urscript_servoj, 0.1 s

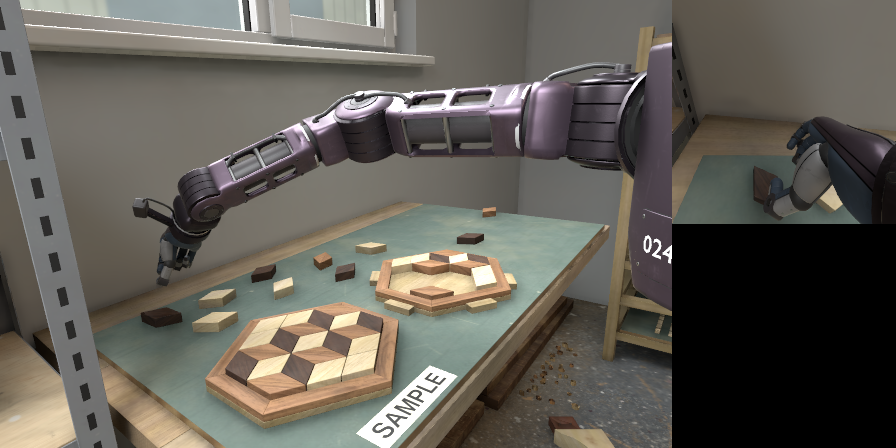R joints 94 46 -120 55 63 -50 115, 660 -448 86, 41 9 -91, 22 -97 0, 27, tips 13 13 90, 13 67 91, 5 37 62, -9 34 56, -18 33 49. Torso joints 594. Base. Camera 450 293 359, -13 -96 -26, -99 15 -5
servoj([1.6390, 0.8006, -2.0993, 0.9585, 1.0942, -0.8691, 2.0107])
rq_move(171)
set_thumb([0.013, 0.013, 0.090])
set_index([0.013, 0.067, 0.091])
set_middle([0.005, 0.037, 0.062])
set_ring([-0.009, 0.034, 0.056])
set_little([-0.018, 0.033, 0.049])
set_torso([0.594])
set_base([0.000, 0.000, 0.0000])

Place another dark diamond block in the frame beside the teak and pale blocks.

servoj([1.6397, 0.8050, -2.0992, 0.9624, 1.0932, -0.8667, 2.0115])
rq_move(170)
set_thumb([0.013, 0.012, 0.091])
set_ring([-0.009, 0.034, 0.055])
set_base([0.004, 0.003, 0.0132])
